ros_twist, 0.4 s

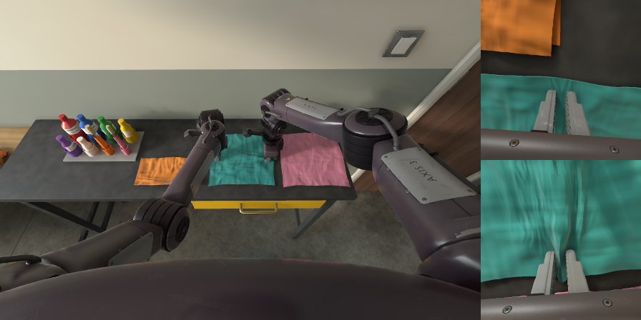R 583 -109 863, 0 -1 -100, 100 -4 0, 12. L 590 91 864, 0 0 -100, 100 -4 0, 12. Base. Head 0 57. Camera 126 0 1568, 54 0 -84, 0 -100 0

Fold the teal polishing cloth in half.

right_twist: {linear: {x: 0.001, y: 0.000, z: -0.002}, angular: {x: 0.00, y: 0.00, z: 0.00}}
right_gripper: {position: 0.006}
left_twist: {linear: {x: 0.001, y: 0.002, z: 0.000}, angular: {x: 0.00, y: 0.00, z: 0.00}}
left_gripper: {position: 0.000}
cmd_vel: {linear: {x: 0.000, y: 0.000}, angular: {z: 0.000}}
head: {pan: 0.00, tilt: 0.00}
